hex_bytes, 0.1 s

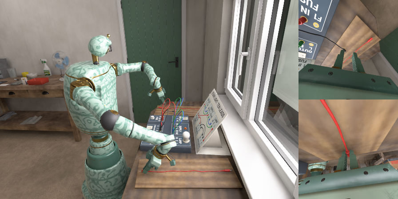R -66 692 745, -57 82 4, -7 0 -100, 10. L 76 581 1395, 28 92 27, -22 -21 95, 25. Base. Camera 717, -2 37 93, 100 7 0

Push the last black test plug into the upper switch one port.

800800800800800800FFF75A7A389E7C98165DFC4A800800800
